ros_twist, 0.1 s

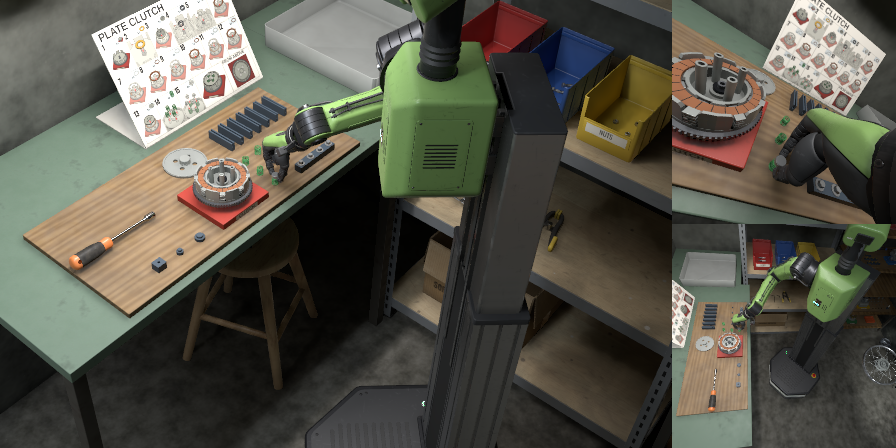R 319 -386 895, 3 3 -100, 59 -81 0, 6, tips 15 32 125, 15 62 126, 6 44 74, -10 41 66. Base. Camera 318 1284 2317, -6 -72 -69, -100 5 4

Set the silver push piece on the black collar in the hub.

twist: {linear: {x: 0.000, y: 0.000, z: 0.000}, angular: {x: 0.00, y: 0.00, z: 0.00}}
gripper: {position: 0.000}
thumb: {thumb_x: 0.004, thumb_y: 0.006, thumb_z: -0.013}
index: {index_x: -0.001, index_y: -0.006, index_z: -0.012}
middle: {middle_x: 0.000, middle_y: 0.002, middle_z: -0.015}
ring: {ring_x: 0.000, ring_y: 0.000, ring_z: -0.016}
cmd_vel: {linear: {x: 0.000, y: 0.000}, angular: {z: 0.00}}
